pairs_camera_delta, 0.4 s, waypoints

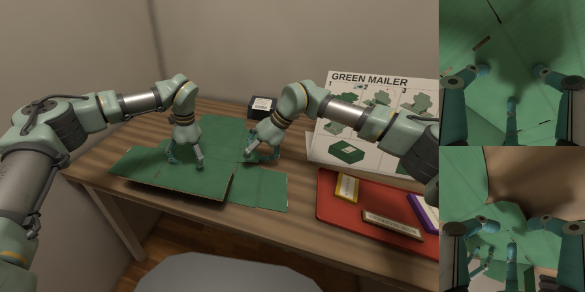R 110 28 632, -40 64 66, 20 76 -62, 46, tips 0 -29 133, 30 17 135, -25 14 133. L -101 44 640, 0 78 62, 33 -59 74, 82, tips 0 49 147, 44 -25 147, -41 -25 146. Base. Head 8 38. Camera 1251, 0 -78 -62

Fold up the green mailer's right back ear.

R: position x=-41 y=-37 z=-16 rotation rx=-0.7 ry=+1.2 rz=-1.3 grip=-11 thumb thumb_x=+0 thumb_y=-1 thumb_z=+0 index index_x=-14 index_y=-9 index_z=-6 middle middle_x=-1 middle_y=+1 middle_z=+0 | L: position x=-2 y=+13 z=+9 rotation rx=+0.1 ry=-0.2 rz=-0.7 grip=-4 thumb thumb_x=+0 thumb_y=+0 thumb_z=+0 index index_x=-6 index_y=-4 index_z=+2 middle middle_x=+3 middle_y=+3 middle_z=+2 | base forward=+0 left=+0 turn_left=+0.0 | head pan=+0.1 tilt=+0.0
